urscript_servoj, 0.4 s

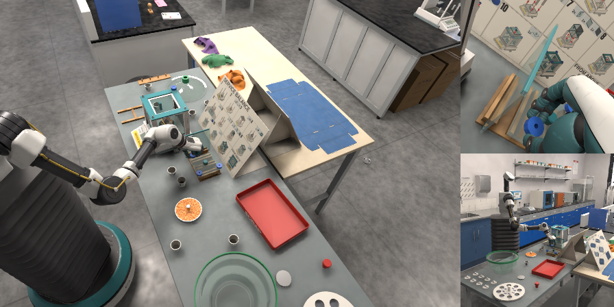R joints 5 39 87 12 -66 50, 444 -543 79, 0 0 -100, 69 -72 0, 19, tips 15 30 124, 24 63 125, 7 64 125, -10 42 56, -22 42 51. Torso joints 443. Base. Camera -349 -898 1123, 63 14 -76, 29 -95 6
servoj([0.0801, 0.6829, 1.5117, 0.2049, -1.1510, 0.8661])
rq_move(205)
set_thumb([0.015, 0.030, 0.124])
set_index([0.024, 0.063, 0.125])
set_middle([0.007, 0.064, 0.125])
set_ring([-0.010, 0.042, 0.056])
set_little([-0.022, 0.042, 0.051])
set_torso([0.443])
set_base([0.000, 0.000, 0.0000])

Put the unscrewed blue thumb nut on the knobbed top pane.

servoj([0.0967, 0.6290, 1.4296, 0.1513, -1.0855, 0.8464])
rq_move(244)
set_thumb([0.017, 0.047, 0.118])
set_index([0.022, 0.053, 0.122])
set_middle([0.006, 0.056, 0.122])
set_little([-0.021, 0.041, 0.052])
set_base([0.000, 0.000, -0.0002])
